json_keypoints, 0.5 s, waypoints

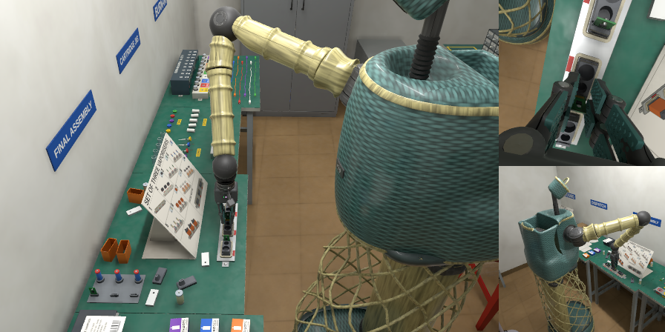R 498 -254 74, -1 1 -100, 99 -12 -1, 19. Base. Camera 535 809 1104, -9 -79 -60, -99 11 0
{"arm": {"points": [499.3, -254.4, 193.9, 479.3, -251.5, 74.0, 517.7, -256.2, 73.7]}, "base": [0.0, 0.0, 0.000]}

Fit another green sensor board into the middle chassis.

{"arm": {"points": [499.6, -254.0, 182.8, 484.4, -251.7, 62.9, 513.2, -255.2, 62.7]}, "base": [0.1, 0.0, 0.000]}
